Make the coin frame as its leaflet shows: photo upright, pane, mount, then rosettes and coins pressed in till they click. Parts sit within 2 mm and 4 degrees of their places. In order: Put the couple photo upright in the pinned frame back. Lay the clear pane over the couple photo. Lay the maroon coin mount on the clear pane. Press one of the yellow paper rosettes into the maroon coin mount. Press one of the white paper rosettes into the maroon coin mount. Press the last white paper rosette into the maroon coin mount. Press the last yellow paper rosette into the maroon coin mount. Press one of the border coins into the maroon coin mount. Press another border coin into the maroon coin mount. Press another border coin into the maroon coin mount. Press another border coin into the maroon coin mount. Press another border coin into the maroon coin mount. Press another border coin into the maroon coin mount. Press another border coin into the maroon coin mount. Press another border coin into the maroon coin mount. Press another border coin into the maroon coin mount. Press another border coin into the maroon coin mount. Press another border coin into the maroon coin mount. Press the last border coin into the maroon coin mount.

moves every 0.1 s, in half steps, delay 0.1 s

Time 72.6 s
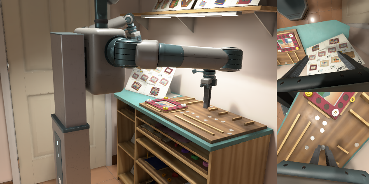C515 R598622613500600499557500582021e596541526 L502562729526596514452500588128e405526727

R415498609502510501500
R414500609500512500500e472502619
R414500609500512500500
R413498610501512498500
R415498611503510499500
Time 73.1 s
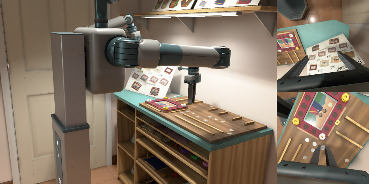C515 R581622636500600499563501577021e591542550 L502562729526596514452500588128e405525727

R415498611503510499500
R415498609502510501500
R414498609502510501500
R417500606502510501500
R427510593503510499500
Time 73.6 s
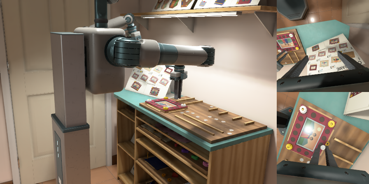C515 R563622659500600499569501573021e581543574 L502562729526596514452500588128e405525727

R442518573
R463526545
R482526521
R494520504
hold
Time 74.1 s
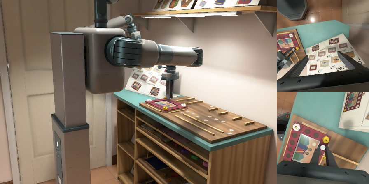C515 R554626671500600499571500570021e570547588 L502562729526596514452500588128e405525727

hold
hold
hold
R498502495500502500492
R499506493
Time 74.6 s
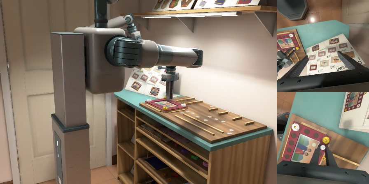C515 R554627671500600500571500570021e570547588 L502562729526595514452500588128e405525727

R499508493
R500508496500500500510
R499504497500500500505
hold
hold
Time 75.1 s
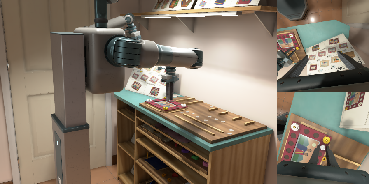C515 R554629671500600500572500569026e570548588 L502562729526595514452500588128e405525727

R499500497
R499496497
R499492497
R499490497
R499490497
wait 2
R499496497500500500481
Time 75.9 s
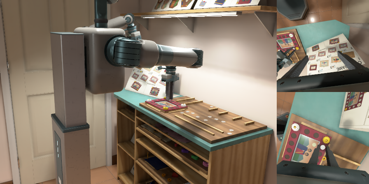C515 R554628671500600500572500569026e570548588 L502562729526596514452500588128e405525727

hold
hold
hold
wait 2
R500500496
R500514496
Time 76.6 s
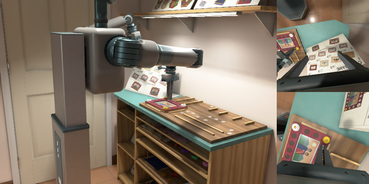C515 R554627671500600499572500569003e570548588 L502562729526596514452500588128e405525727

R500526496
R499526497
hold
hold
hold
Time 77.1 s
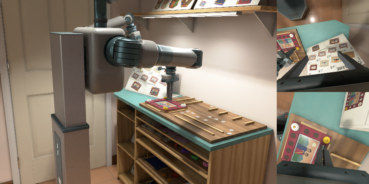C515 R554629671500600500572500569003e570548588 L502562728526595514452500588128e405525727

hold
hold
R499502497
R501482494
R510462472500502500500
R524446445500506500500
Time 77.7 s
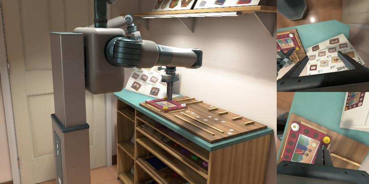C515 R554629671500600499572500569003e570548588 L502562729526596514452500588128e405525727

R537452414500508500500
R546472394500510500527
R553490383500512500500
R554498380500514500500
R554500380499514502500
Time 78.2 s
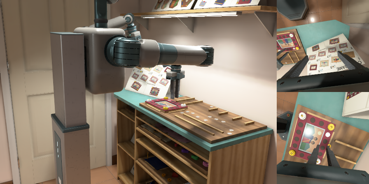C515 R562621655501600500576499565030e581543573 L502562728526595514452500588128e405525727

R554498380499514502500
R554500382499512502500
R550506389498512499500
R537526414
R524544445498506499500
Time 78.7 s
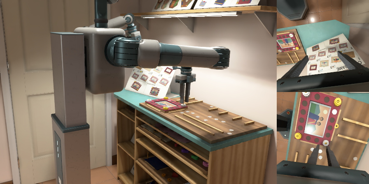C515 R573622631500600500581499558030e592543548 L502562729526595514452500588128e405525727

R510546472
R505538489
hold
hold
R499500497
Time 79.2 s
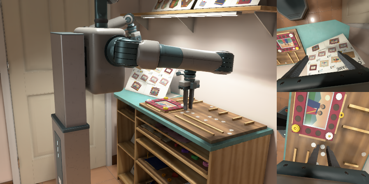C515 R576629625501600500583500556030e593547542 L502562729526596514452500588128e405525727

hold
hold
hold
R498510495
R498520495
R499522493501500503500
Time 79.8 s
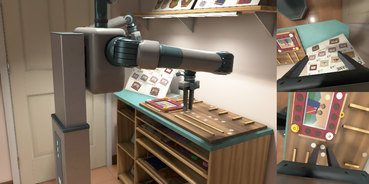C515 R576630624501600500583500556030e593548542 L502562729526596514452500588128e405525727

R500516496
hold
R499504497
hold
R499502497500500500497
hold
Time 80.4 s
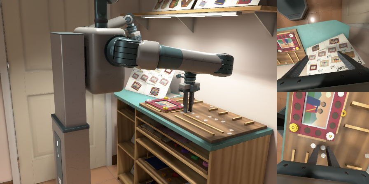C515 R576633624500600500583500556030e593550542 L502562729526595514452500588128e405525727

R497502497500500500497
hold
R497502497500500500497
hold
R499502497500500500497
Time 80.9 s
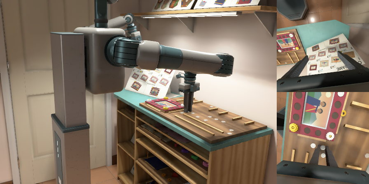C515 R576633624500600500583500556022e593550542 L502562729526596514452500588128e405525727

hold
R499492497
R499474497
R494450508
R484428526e498454530
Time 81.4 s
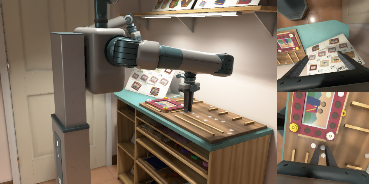C515 R576632624500600500583500556021e593549542 L502562729526596514452500588128e405525727

R472432555
R460452583
R450478605
R446492614
R445498618
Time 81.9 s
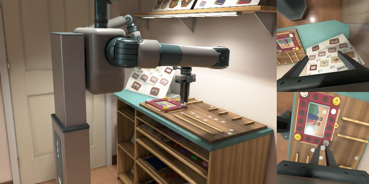C515 R571621636500600500583500556021e590543554 L502562729526595514452500588128e405526727

R444498615
R448504604
R459516585
R473526558
R485530530
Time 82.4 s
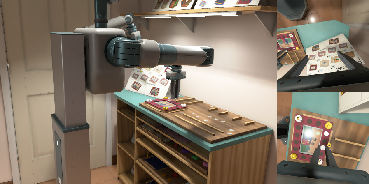C515 R560622659500600499583501556021e579544576 L502562729526596514452500588128e405525727

R493522510
R498512499
R499504497
hold
hold
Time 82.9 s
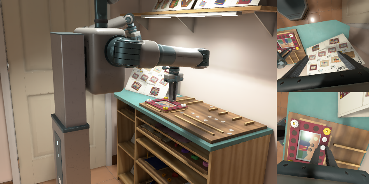C515 R558627663500600500583500556021e576547580 L503562729526596514452500588128e405525727

hold
R500502496500500500492
R500506496
R500508496
R502508496500500500510
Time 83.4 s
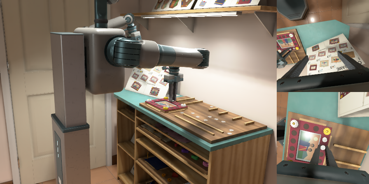C515 R558627663500600500583500556021e576547580 L502562729526596514452500588128e405525727

R501504498500500500505
hold
hold
hold
hold
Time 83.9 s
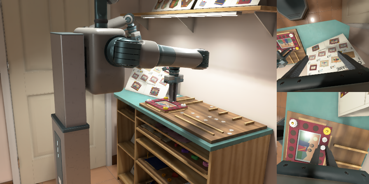C515 R558629663500600500583500556021e576548580 L502562729526595514452500588128e405525727

hold
R499494497
R499490497
R499488497
hold
hold
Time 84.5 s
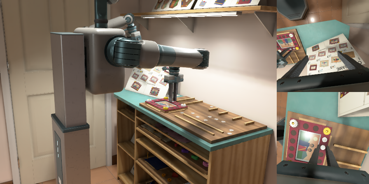C515 R558628663500600500583500556026e576548580 L502562729526596514452500588128e405525727

hold
R499496497500500500481
hold
hold
hold
